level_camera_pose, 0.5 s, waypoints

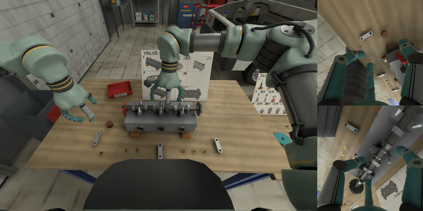R 35 384 361, -2 98 -18, 0 18 98, 88, tips 0 -22 147, 63 36 146, -56 26 145. L -280 375 279, 1 100 1, 2 -1 100, 67, tips 0 79 146, 20 -12 147, -20 -11 147. Base. Head 0 48. Camera 1416, 0 74 67, 100 0 0
R509596340498598482500518598088t500500500i500500500m500500500 L430594320501600501502499600067t500500500i500500500m500500500 B500500500 E500500

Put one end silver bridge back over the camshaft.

R532589330499599490578507563082t500499500m512500502 E500499
